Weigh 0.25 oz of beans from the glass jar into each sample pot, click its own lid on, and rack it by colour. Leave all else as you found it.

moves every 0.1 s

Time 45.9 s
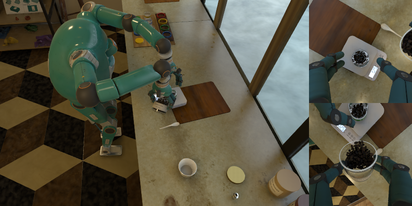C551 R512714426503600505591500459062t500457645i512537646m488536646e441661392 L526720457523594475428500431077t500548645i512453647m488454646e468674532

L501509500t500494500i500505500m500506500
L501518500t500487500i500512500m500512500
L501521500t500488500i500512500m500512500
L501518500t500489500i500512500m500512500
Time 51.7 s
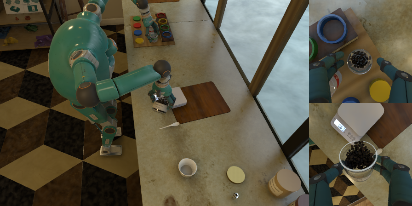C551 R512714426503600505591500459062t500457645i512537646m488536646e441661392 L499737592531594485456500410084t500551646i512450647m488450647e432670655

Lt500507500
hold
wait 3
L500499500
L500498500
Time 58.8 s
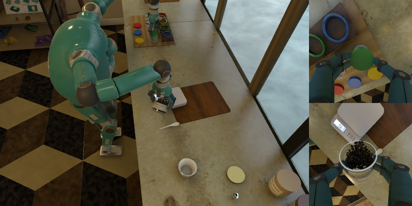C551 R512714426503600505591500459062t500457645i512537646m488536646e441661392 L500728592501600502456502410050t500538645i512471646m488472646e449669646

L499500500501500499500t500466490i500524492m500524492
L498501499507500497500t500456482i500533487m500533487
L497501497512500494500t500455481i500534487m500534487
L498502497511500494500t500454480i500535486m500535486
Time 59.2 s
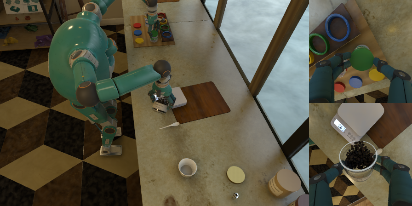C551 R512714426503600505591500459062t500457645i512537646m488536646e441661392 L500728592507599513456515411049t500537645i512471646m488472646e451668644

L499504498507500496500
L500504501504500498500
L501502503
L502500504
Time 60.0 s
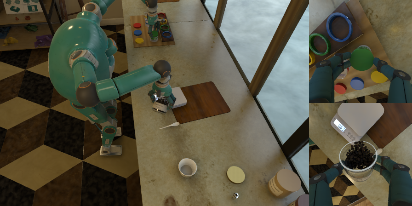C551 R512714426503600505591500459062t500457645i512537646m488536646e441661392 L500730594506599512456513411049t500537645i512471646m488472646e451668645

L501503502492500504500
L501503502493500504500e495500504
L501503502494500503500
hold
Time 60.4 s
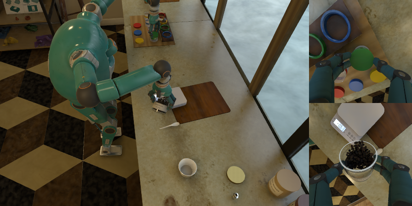C551 R512714426503600505591500459062t500457645i512537646m488536646e441661392 L501731594501600502456502410049t500537645i512471646m488472646e449669647

L500499500499500500500
hold
hold
hold
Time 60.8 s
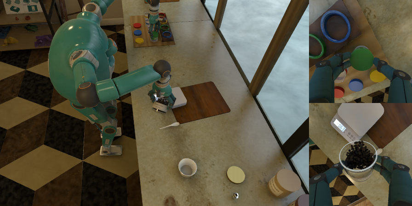C551 R512714426503600505591500459062t500457645i512537646m488536646e441661392 L501731594501600502456502410049t500537645i512471646m488472646e448669647

hold
L500501500
L499501500
hold
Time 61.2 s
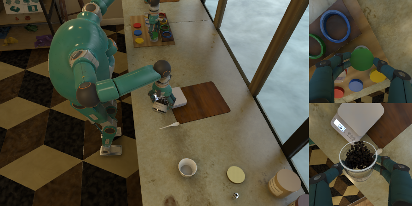C551 R512714426503600505591500459062t500457645i512537646m488536646e441661392 L500731594501600502456502410049t500537645i512471646m488472646e448669647

hold
L500500500
hold
L500502500
L500506500
L500509500
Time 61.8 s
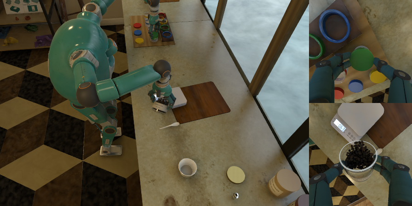C551 R512714425503600505591500459062t500457645i512537646m488536646e441661392 L501732594501600502456502410048t500537644i512471646m488472646e448670647

L500511500
L500513500
L500514501
L500514501
hold
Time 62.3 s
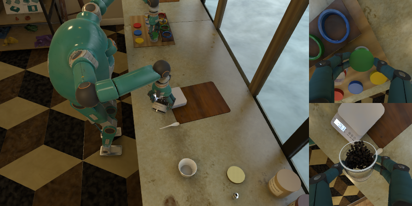C551 R512714425503600505591500459062t500457645i512537646m488536646e441661392 L501733594502600502456503410048t500536644i512471646m488471646e448670647

L500514501
L500514501499500502500
hold
hold
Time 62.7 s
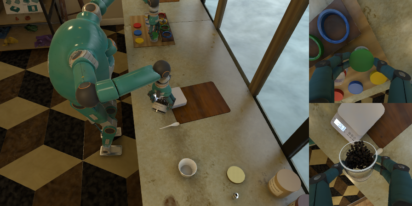C551 R512714425503600505591500459062t500457645i512537646m488536646e441661392 L501733594502600501456502410048t500536644i512471646m488471646e448670647

L500504501
L500495501
L500483500500500501500
L499474500
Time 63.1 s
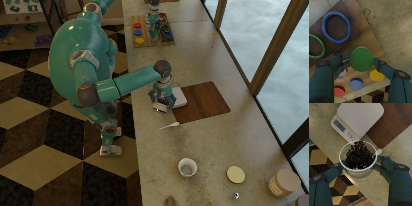C551 R512714426503600505591500459062t500457645i512537646m488536646e441662392 L501728594501600501455501410048t500536644i512470646m488471646e448669647

L499481500
hold
hold
L500501500
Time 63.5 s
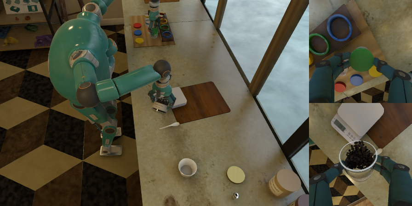C551 R512714426503600505591500459062t500457645i512537646m488536646e441661392 L501725594501600501456501410048t500536644i512470646m488471646e448668647

hold
hold
L501494502
L504485505
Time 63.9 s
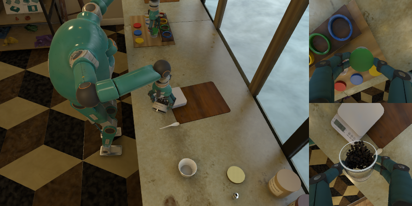C551 R512714426503600505591500459062t500457645i512537646m488536646e441661392 L501723595501600501456501410048t500536644i512470646m488471646e448667646

L510482513
L518484524
L525490534e499498500
L530496539e503500498
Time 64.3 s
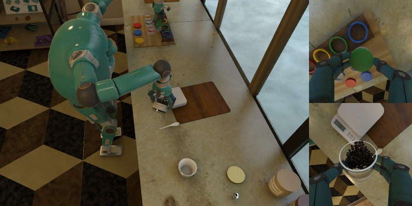C551 R512714426503600505591500459062t500457645i512537646m488536646e441661392 L509717606500600501456501410048t500536644i512470646m488471646e447666646

L529502538501500500500
L525506534
L519511527
L513514517
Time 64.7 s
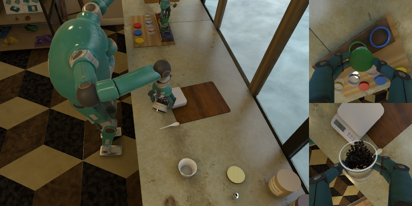C551 R512714426503600505591500459062t500457645i512537646m488536646e441661392 L519720620500600501456501410048t500536644i512470646m488471646e449668646

L507512509
hold
L500501500
hold
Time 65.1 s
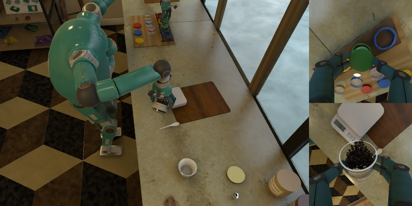C551 R512714426503600505591500459062t500457645i512537646m488536646e441661392 L520722621501600502456502410048t500536644i512470646m488471646e450670646

hold
hold
L501503501
L501505501
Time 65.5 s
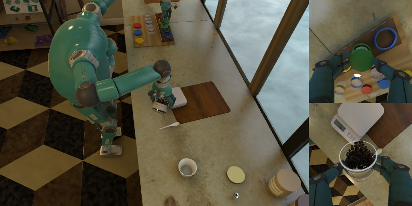C551 R512714426503600505591500459062t500457645i512537646m488536646e441661392 L520723621501600502456502410048t500536644i512470646m488471646e450670646

L500508500
L500509500
L500509500
L500508500
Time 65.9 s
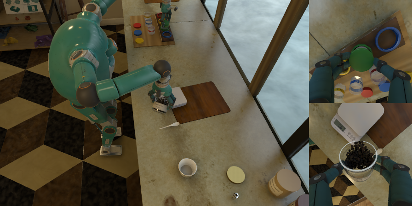C551 R512714426503600505591500459062t500457645i512537646m488536646e441661392 L520726621501600502456502410048t500536644i512471646m488471646e450671646

L500505500
R500500500
L501504500500500500500
hold
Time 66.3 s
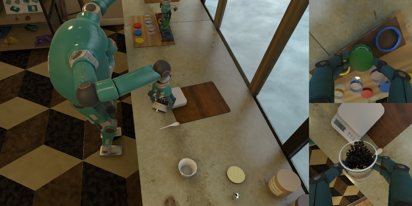C551 R512714425503600505591500459062t500457645i512537646m488536646e441661392 L520727621501600502456502410048t500536644i512471646m488471646e450671646

hold
hold
hold
hold
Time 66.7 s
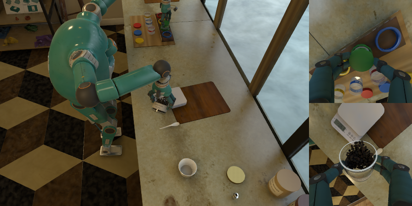C551 R512714425503600505591500459062t500457645i512537646m488536646e441661392 L520727621501600502456502410048t500536644i512471646m488471646e450671646

L500503500t500474493i500521494m500521494
L500501500t500498500i500502500m500502500
L501499500t500501500i500499500m500499500
L501497500t500502500i500498500m500498500
L500492500t500502500i500497500m500497500
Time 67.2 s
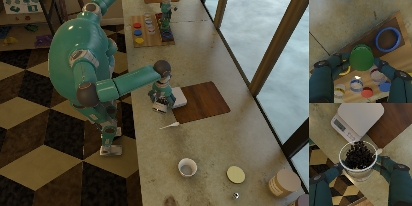C551 R512714425503600505591500459062t500457645i512537646m488536646e441661392 L521726621501600502456502410054t500539644i512468646m488468647e450671646

L498486500t500506500i500491500m500490500
L492482499498502497500t500514501i500483500m500482500
L484481497496504494500t500510501i500486500m500486500
L475486496493507491500t500504501i500492500
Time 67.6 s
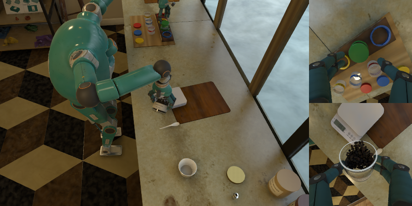C551 R512714425503600505591500459062t500457645i512537646m488536646e441661392 L516718620507600498452501412080t500550645i512454646m488454647e445669649

L468493496491509489500t500498500m500498499
L465499495490510488500
L465503494490510488500
L467509494491509489500
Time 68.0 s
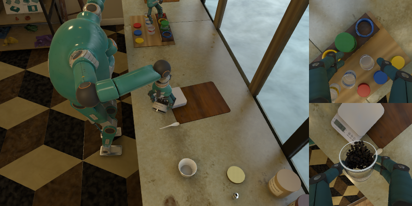C551 R512714426503600505591500459062t500457645i512537646m488536646e441661392 L501718617524595482440500420078t500548645i512453646m488453646e422668657

L472514496492508490500
L481518497495506493500
L490520499497503497500
L497513500498502499500
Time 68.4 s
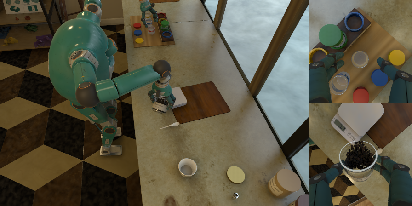C551 R512714425503600505591500459062t500457645i512537646m488536646e441661392 L494725615531591474434500425078t500548645i512453646m488453646e408666659

hold
L500501500
hold
L500502500t500496500i500504500m500505500
L500509501t500488500i500512500m500513500
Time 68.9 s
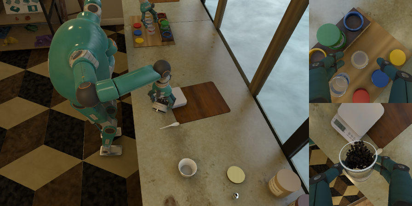C551 R512714425503600505591500459062t500457645i512537646m488536646e441661392 L494726615531591473434500425077t500547645i512453646m488453646e407666659

L499518501i500512500
L499520500t500488500i500512500m500512500
L500518500t500489500i500512500m500512500
L500514500501499500500t500489500i500512500m500511500
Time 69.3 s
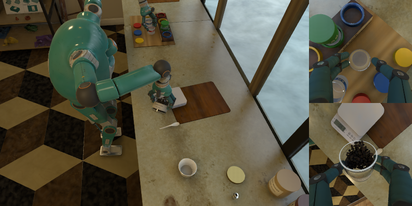C551 R512714426503600505591500459062t500457645i512537646m488536646e441661392 L494734616531591473434500425049t500533645i512467647m488468646e408668659

L500510500t500498500i500502500m500502500
L500507500500500501500t500495499i500503499m500503499
Lt500490497i500506498m500506498
Li500507498
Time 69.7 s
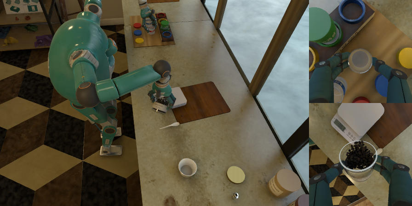C551 R512714425503600505591500459062t500457645i512537646m488536646e441661392 L494736616530591473434500425046t500532645i512469646m488470646e409668659

Lt500488498i500509499m500509499
Lt500489498
hold
Li500509498
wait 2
L500489498
L500477494
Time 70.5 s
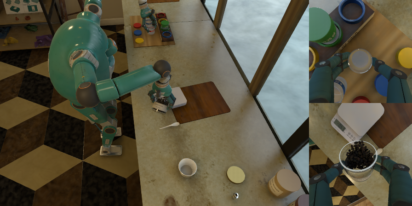C551 R512714426503600505591500459062t500457645i512537646m488536646e441661392 L494735615530592473434500425045t500532645i512470647m488470647e409668659

L503470483
L506470469
L508477456500501500500e529498496
L509485449
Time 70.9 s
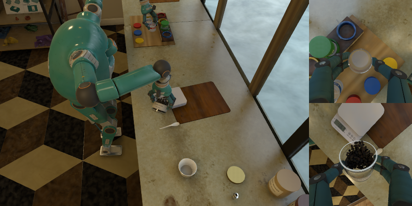C551 R512714426503600505591500459062t500457645i512537646m488536646e441661392 L497723603530592473434500425045t500532645i512470647m488470647e416667658

L510492446500501500500
L510498445499501500500
L510499444
L510500444499501500500e549499477
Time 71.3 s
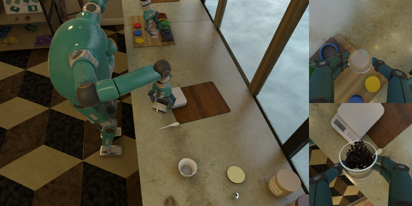C551 R512714426503600505591500459062t500457645i512537646m488536646e441661392 L501721579530592473433500426045t500532645i512470647m488470647e437668653

L510500444
L509499445500501500500
L509499445
L510500445499501499500e541498460
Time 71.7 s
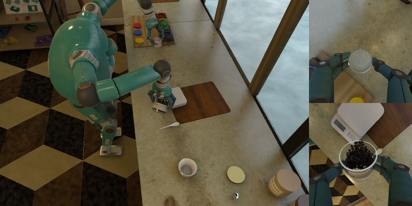C551 R512714426503600505591500459062t500457645i512537646m488536646e441661392 L506721555529592473432500427045t500532645i512470647m488470647e458668639

L510501445e537497457
L509500445499501500500e534498454
L509500445e530498452
L509500445500501500500
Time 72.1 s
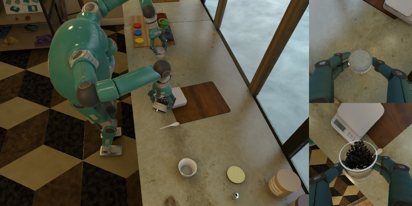C551 R512714425503600505591500459062t500457645i512537646m488536646e441661392 L511721531529592472431500427045t500532645i512470647m488470647e473667619

L510499445500502499500
L510500445
L509500445
L509500445499501500500
